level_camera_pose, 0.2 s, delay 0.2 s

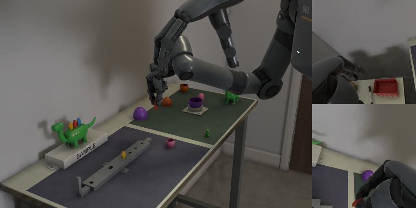R -1 480 1202, 0 100 -1, -51 0 86, 0, tips 16 37 124, 24 53 125, 6 44 64, -13 41 58. L 68 175 612, 0 100 0, 100 0 8, 96, tips 17 13 122, 29 -106 123, 6 -107 125, -18 -107 121. Base. Camera 631, 0 38 93, 100 0 0
R500620550500600499449500586000t500500500i500500500m500500500r500500500 L517544403500600500600500508096t500500500i500500500m500500500r500500500 B500500500

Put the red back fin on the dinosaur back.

R517620570500600500449500586000t503509498i499491497m500501499
